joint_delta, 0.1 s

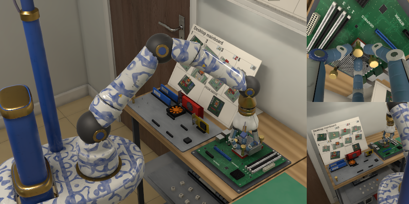R joints -8 42 -28 86 22 57 -141, 576 -95 75, 0 0 -100, -43 90 0, 24, tips 0 -20 146, 17 10 146, -17 11 147. Torso joints 537. Base. Camera -156 -1246 1212, 27 77 -57, 94 -35 -4

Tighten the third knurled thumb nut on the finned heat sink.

R496501494503505499526497t500502500i499500500m503498499
